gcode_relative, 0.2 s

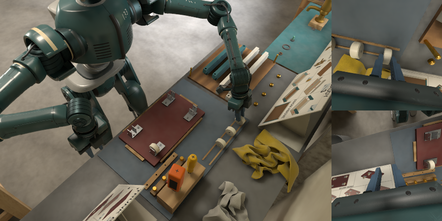R 335 -303 199, 0 -1 -100, -2 100 -1, 28. L 589 246 52, 29 0 -96, -1 100 0, 19. Base. Camera 754 -457 963, -37 45 -81, 75 66 2

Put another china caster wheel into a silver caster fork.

T2 G91 G1 X-1.0 Y-0.3 Z13.0 A0.0 B0.0 C0.0 S14.8
